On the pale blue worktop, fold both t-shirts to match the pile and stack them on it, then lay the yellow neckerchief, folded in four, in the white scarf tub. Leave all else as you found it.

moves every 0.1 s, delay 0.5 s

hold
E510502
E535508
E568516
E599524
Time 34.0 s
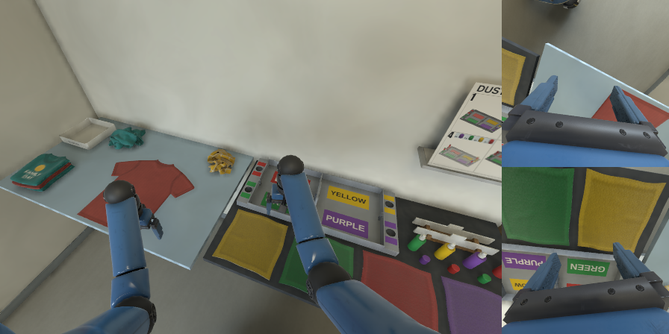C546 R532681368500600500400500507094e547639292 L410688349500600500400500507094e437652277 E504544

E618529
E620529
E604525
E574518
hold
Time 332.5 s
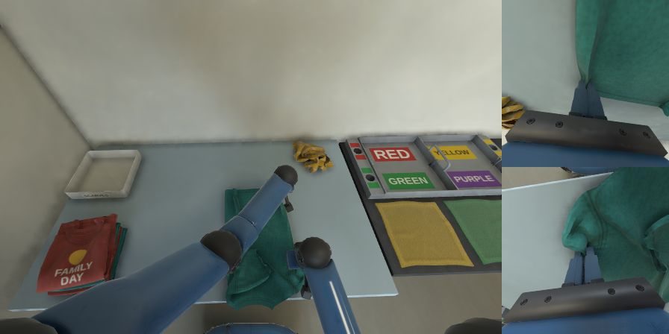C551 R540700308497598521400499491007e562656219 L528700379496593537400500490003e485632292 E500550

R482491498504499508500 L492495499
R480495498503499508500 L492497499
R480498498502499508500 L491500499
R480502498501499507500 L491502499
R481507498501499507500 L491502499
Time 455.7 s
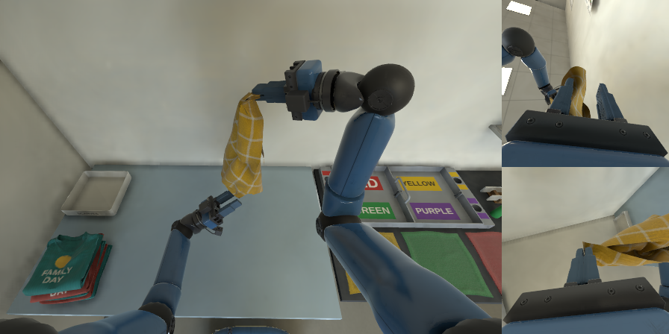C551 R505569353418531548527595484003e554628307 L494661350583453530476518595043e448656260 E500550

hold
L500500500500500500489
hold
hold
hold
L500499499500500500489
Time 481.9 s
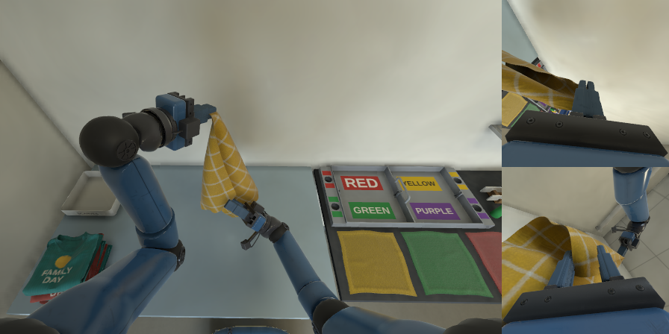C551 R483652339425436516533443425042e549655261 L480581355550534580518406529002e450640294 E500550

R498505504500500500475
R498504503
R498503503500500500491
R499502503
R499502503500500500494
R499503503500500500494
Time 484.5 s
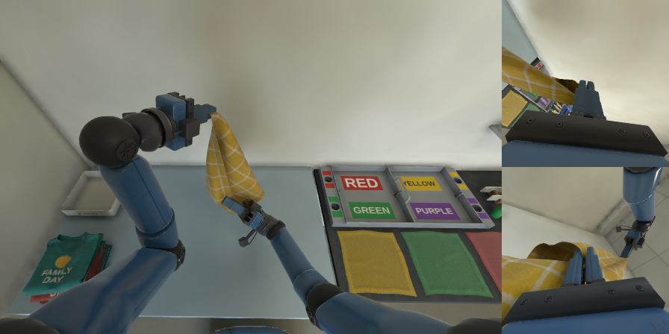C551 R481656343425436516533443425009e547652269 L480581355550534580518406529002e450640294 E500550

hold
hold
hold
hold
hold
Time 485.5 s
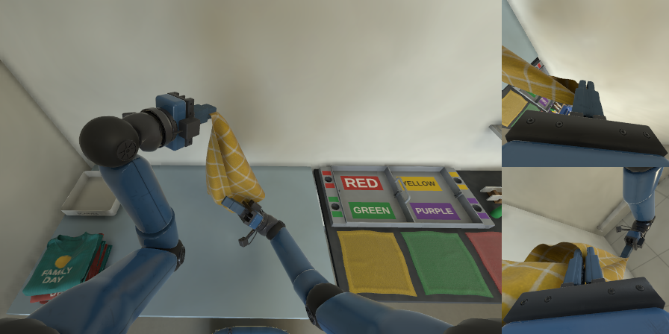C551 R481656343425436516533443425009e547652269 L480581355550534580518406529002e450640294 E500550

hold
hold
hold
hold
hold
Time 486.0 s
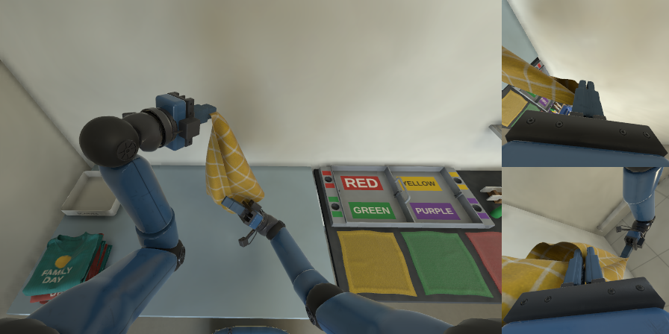C551 R481656343425436516533443425009e547652269 L480581355550534580518406529002e450640294 E500550

hold
hold
hold
hold
hold
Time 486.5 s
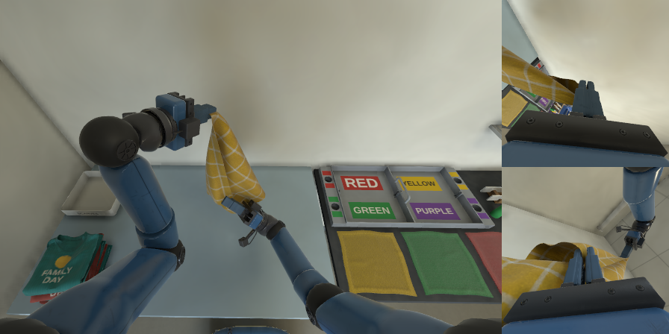C551 R481656343425436516533443425009e547652269 L480581355550534580518406529002e450640294 E500550

hold
hold
hold
hold
hold
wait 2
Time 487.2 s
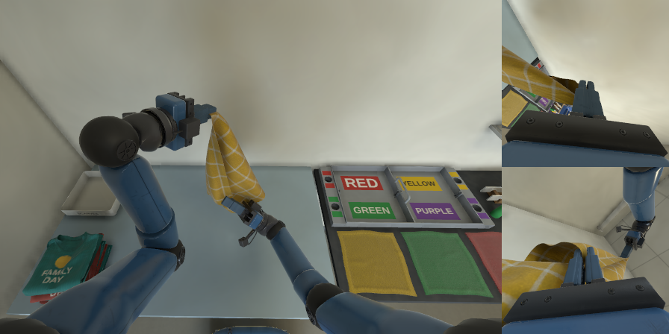C551 R481656343425436516533443425009e547652269 L480581355550534580518406529002e450640294 E500550

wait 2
R505499498503501498500 L499504500499499500500
R510498495505502495500 L497508500498498501500
R514497493508502492500 L495512500498497501500
R518496492510502490500 L494514500498497501500
R519495492510503490500 L493515500497496501500
R518496493510503490500 L494515500497496501500
R517497495511503490500 L494515500497496501500
R517497497511503490500 L494515500497496501500
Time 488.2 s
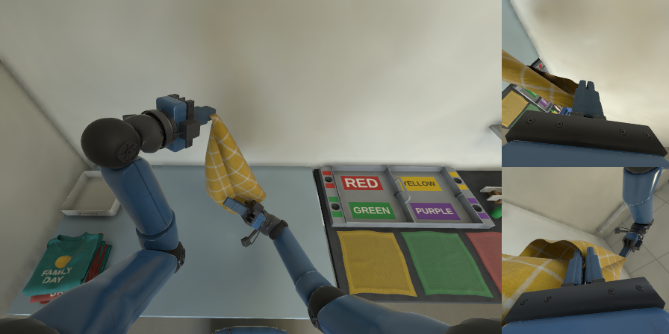C551 R484656342422439514529445422009e550654265 L479584355548536580518407531002e451642291 E500550

R517497499510503490500 L495515500496496501500
R516497500510503490500 L495515500496496501500
R516498500511502490500 L495515500497496501500
R516498501511502490500 L495514499497496501500
R515498501510503490500 L496514499497496501500
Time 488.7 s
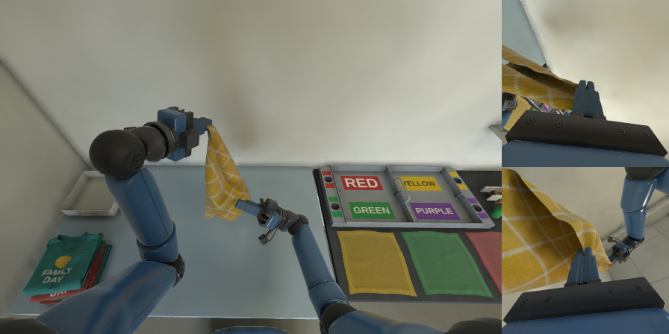C551 R494654339412453508514458411002e555656258 L476592355541541581517409537002e450646285 E500550

R515498502510503490500 L496514499497496502500
R515498502511503490500 L496513499497496502500
R515498503511503490500 L496513499497496501500
R515499502510503490500 L496514499497495501500
R515498503510503490500 L496514499496495501500
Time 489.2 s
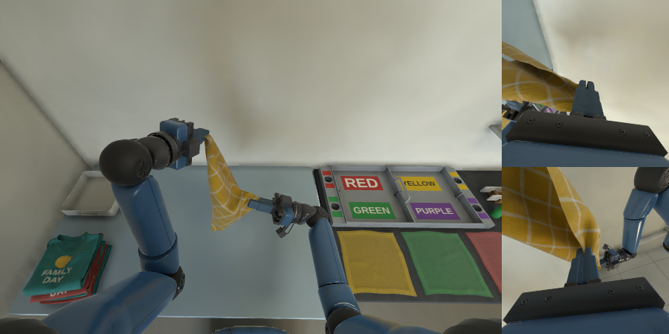C551 R503653339405470505502475403002e557656257 L473601355534547581515412544002e451649279 E500550

R514498503510503490500 L496513499496496501500
R514498503511503490500 L496514499497496501500
R514498504511503490500 L497515499497496501500
R513498504510503490500 L498514499497496500500
R513498504510503490500 L498514498497496500500
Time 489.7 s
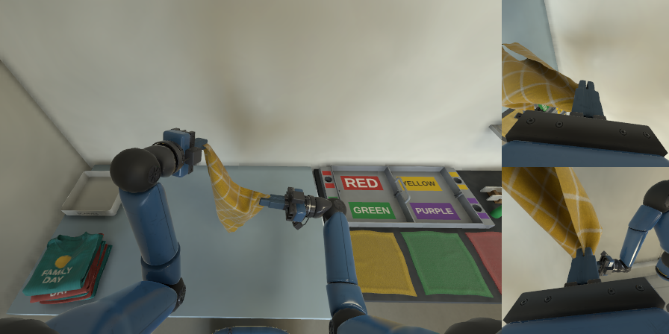C551 R510652340401487507494493400002e559656257 L471608355527552581514414550002e452651275 E500550

R514497504511503490500 L498515498497496501500
R514497504511503489500 L498515499497496501500
R513497505510503489500 L498515499497496501500
R513497505510503490500 L498515498497496501500
R513497505510503490500 L498515498496496501500
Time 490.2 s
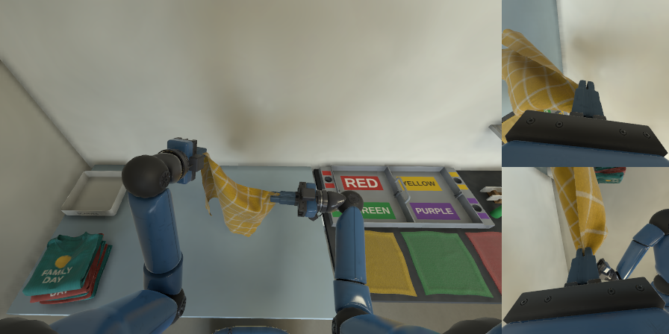C551 R518651342401504512489515402002e560656257 L469616354520557580510418556002e453653270 E500550

R513497506510504490500 L498515499496496501500
R513496507511504490500 L498515499497496501500
R512496507511503490500 L498516498497496501500
R512496507510503490500 L498516498497496501500
R512496507510503490500 L498515498497496501500
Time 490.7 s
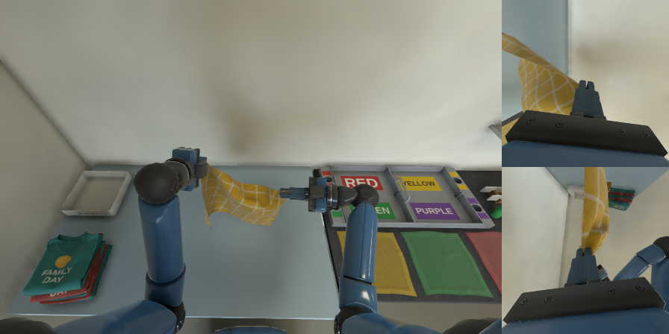C551 R526650345404521520489536408002e562656258 L468624354513562578507421561002e453654264 E500550

R512496507510503490500 L499516498497496501500
R511496506510503491500 L499514499497497501500
R509496505508502492500 L499512499497497500500
R506497504506502494500 L499509499498497500500
R504498503504501496500 L499506499
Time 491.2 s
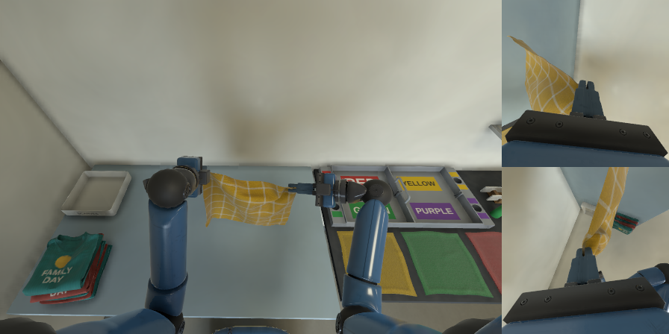C551 R534648349412535533493558419002e563656258 L467634353505567574503426567002e453656259 E500550

R502499501502501498500 L500503499
hold
R500500500500500500500
hold
hold
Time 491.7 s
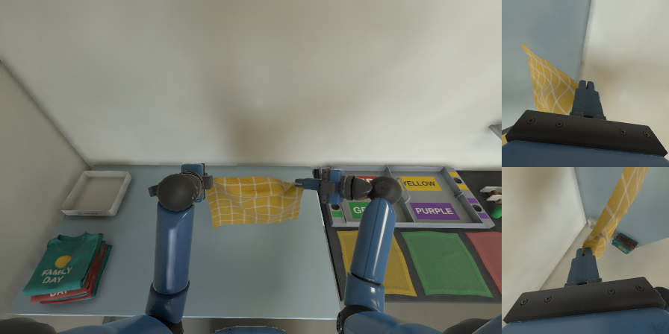C551 R539646352420542542499570429002e563656258 L466641352500570571500429570002e453656256 E500550

hold
hold
hold
hold
hold
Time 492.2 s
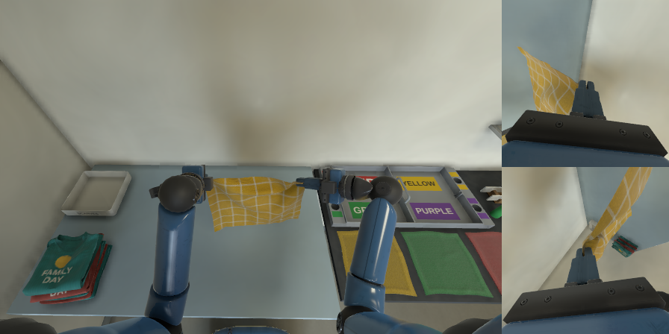C551 R539646352420542543500571429002e563656258 L466641352500570571500429570002e453656256 E500550

hold
hold
hold
hold
hold
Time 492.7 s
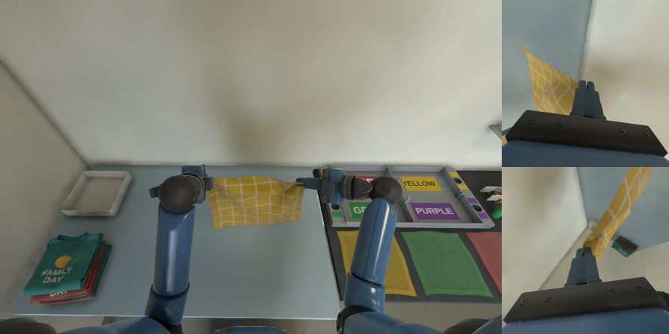C551 R539646352420542543500571429002e563656258 L466641352501570571500429570002e453656256 E500550

hold
hold
hold
hold
hold
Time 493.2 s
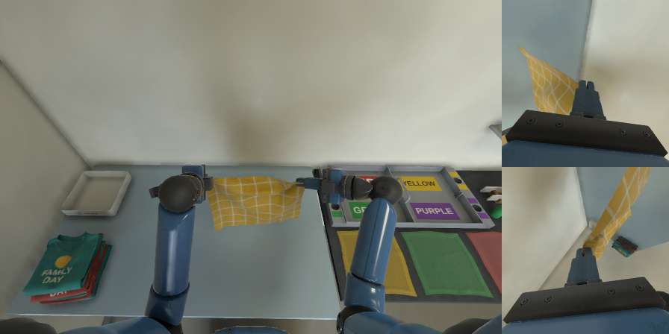C551 R539646352420542543500571429002e563656258 L466641352501570571500429570002e453656256 E500550

hold
hold
hold
hold
hold
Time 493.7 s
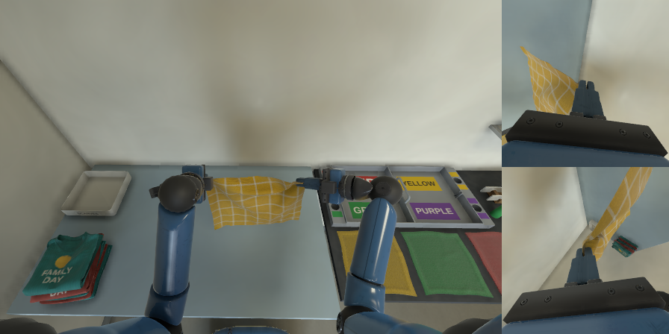C551 R539646352420542543500571429002e563656258 L466641352501570571500429570002e453656256 E500550

hold
hold
hold
hold
hold
hold
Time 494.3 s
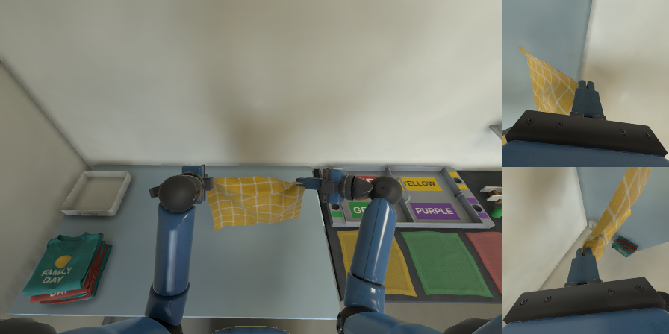C551 R539646352420542543500571429002e563656258 L466641352501570571500429570002e453656256 E500550

B496502500
B488505500
B478509500
L498498495 B469514499
B461518499
B454520499
B449522499
B446523499
B445524499
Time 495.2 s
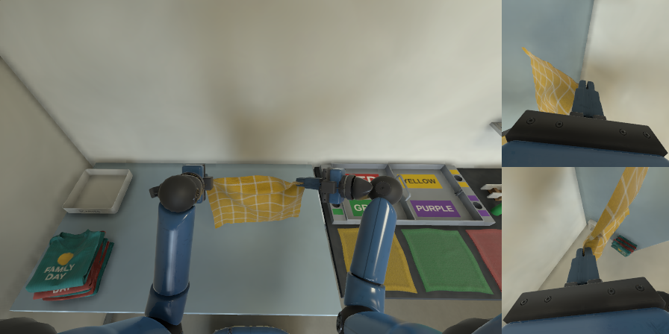C551 R539647351420542543499570429002e562656256 L466642351500571571500429571002e452656253 E500550

B446524499
B448523499
B451522499
B455519500
B462516500
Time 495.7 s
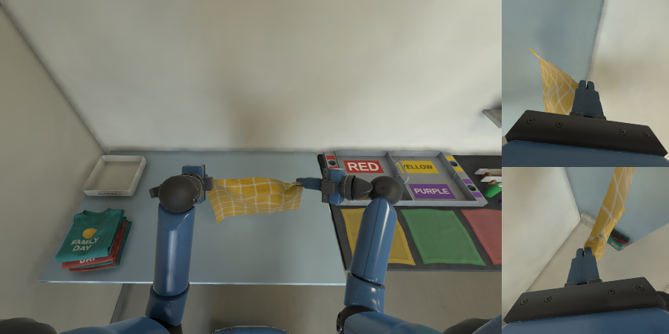C551 R539646352420542543500571429002e563656259 L466641352501570571500429570002e453656256 E500550

B470513499
B479510499
B489505500
hold
hold
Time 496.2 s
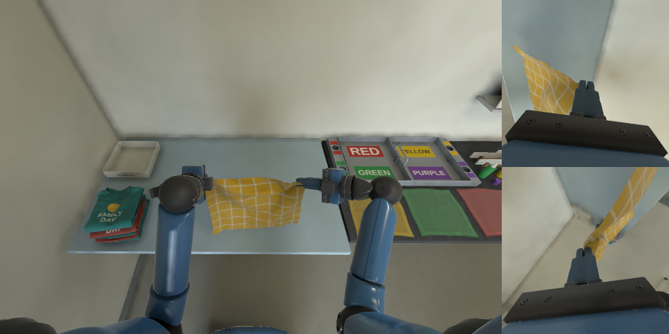C551 R539646352420542543500571430002e563656258 L467641353501570571500429570002e453657255 E500550

hold
hold
hold
hold
hold
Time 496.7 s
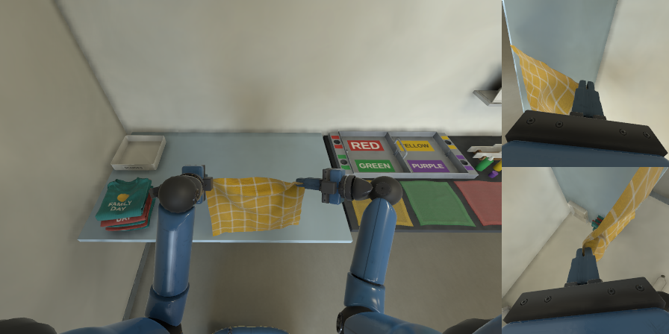C551 R539646352420542543500571430002e564656260 L466641353501570571500429570002e453657257 E500550

hold
hold
hold
hold
R500501496 L499500496
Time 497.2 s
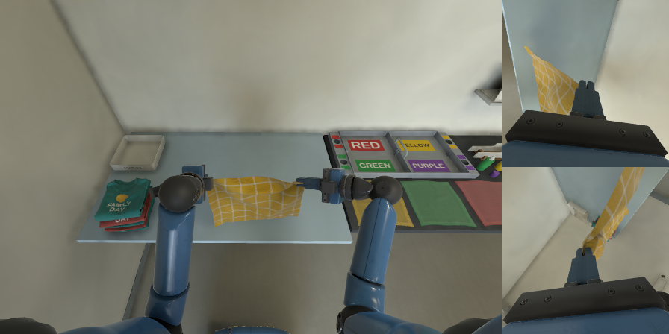C551 R539646352420542543500571429002e563656259 L466641352500570571500429570002e453656256 E500550

R500502492 L498501492
R501504489 L497503488
R502506488 L497504486
R502507487 L497504486
R501507487500499500500 L496505486499499500500
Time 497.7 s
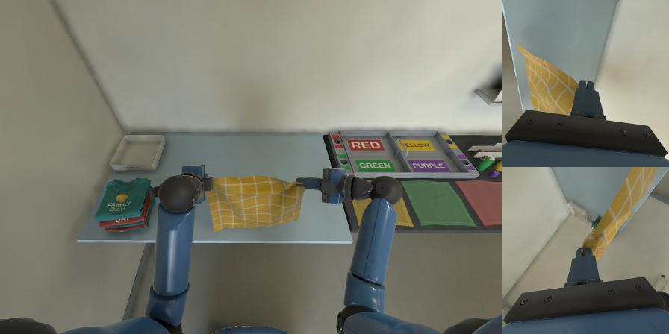C551 R539646352420542543500571429002e563656258 L466641352500570571500429570002e452657255 E500550

R501507487 L496505487
R501506487 L497504487
R501506488 L497504487
R501505490 L497503489
R501504492 L498502492
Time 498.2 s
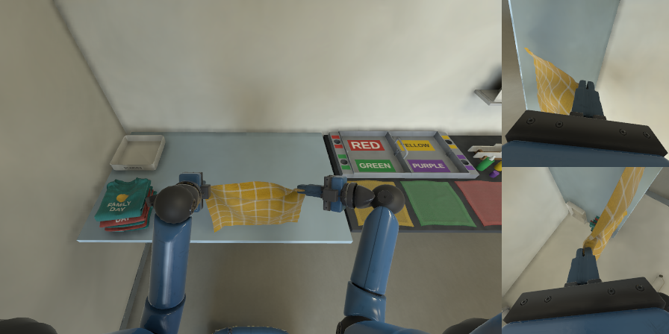C551 R540649346420542543500571429002e561657252 L465643346500570571500429570002e451658247 E500550

R501502495 L499501495
R501501498 L499501498
hold
L500500500
hold
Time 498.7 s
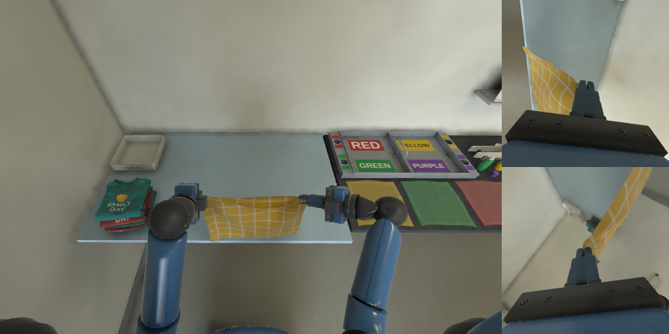C551 R541653340420542542500571429002e559658246 L463645339500571571499429571002e449658240 E500550

hold
hold
hold
L500500499
hold
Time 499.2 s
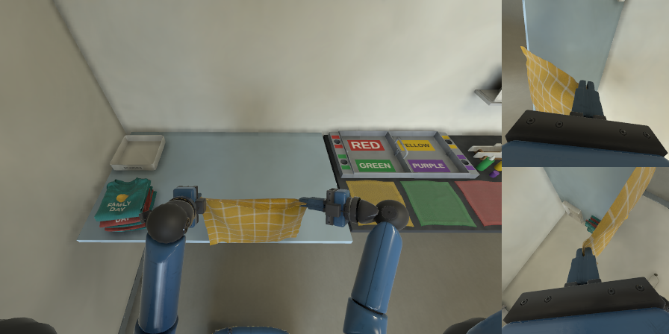C551 R541653339420542542500571429002e559658245 L463646338500571571499429571002e449658239 E500550

hold
hold
R500500499
R500504499e500504500 L500503500e500504501
R500509500e500509501 L500509500e500509501
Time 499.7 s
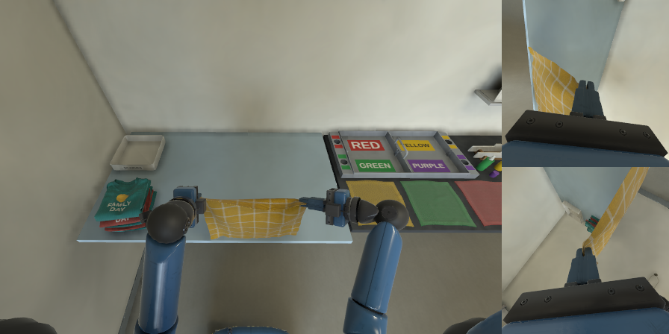C551 R541653339420542542500571429002e559658245 L463646338500571571499429571002e449658239 E500550

R500515500e500515501 L500515500e500516501
R500520500e500519501 L500520500e500519500
R500524500e500521499 L500525500e499521497
R500525500e500521499 L500525500e499521496
R500522500e500521500 L500522499e500521499
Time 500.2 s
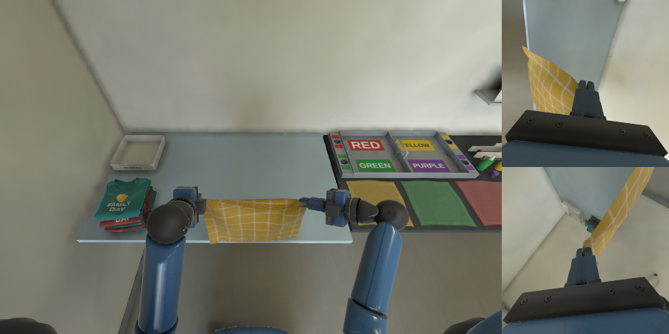C551 R541653339420542542500571429002e559658245 L463646338500571571499429571002e449658239 E500550

R500521500e500521501 L500521499e500521500
R500521500e500521501 L500521500e500521500
R500520500e500521500 L500520500e500521501
R500520500e500521501 L500520500e500521501
R500520499e500521501 L500520500e500521501
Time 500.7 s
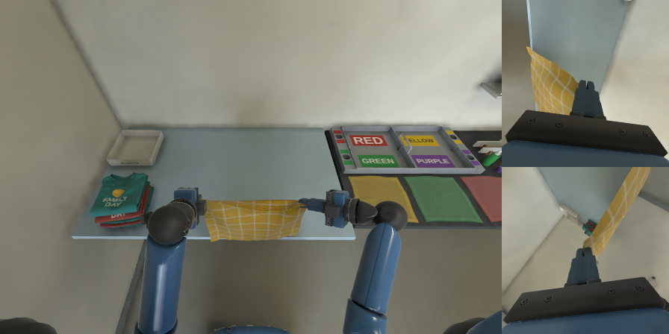C551 R541655339420542542500571429002e559659245 L463648338500571571499429571002e448659237 E500550

R500521499e500521500 L500521500e500521500
R500521500e500520500 L500521500e500520500
R500519500e500520501 L500519499e500520501
R500519500e500520501 L500519499e500520501
R500519500e500520501 L500520500e500520501
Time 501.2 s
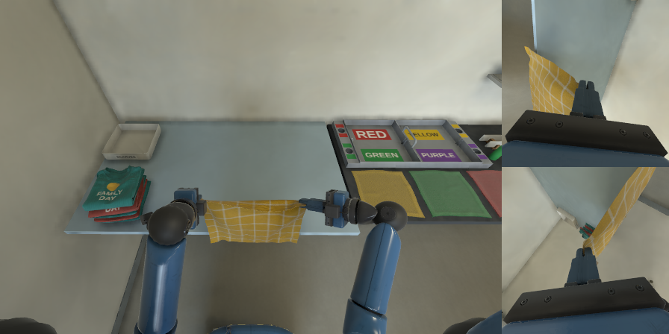C551 R541655339420542542500571429002e559658245 L463647338500571571499429571002e448658237 E500550

R500518500e501520501 L500518500e501520502
R500513500e501520503 L500513500e502520506
R500507500e501513503 L500507500e501513506
hold
hold
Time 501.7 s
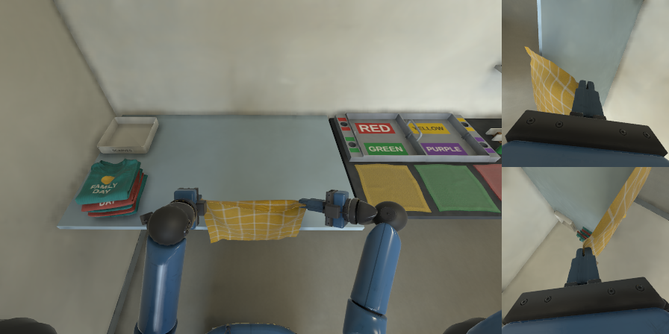C551 R541655339420542542500571429002e559659245 L463648338500571571499429571002e448659237 E500550

hold
hold
hold
hold
hold
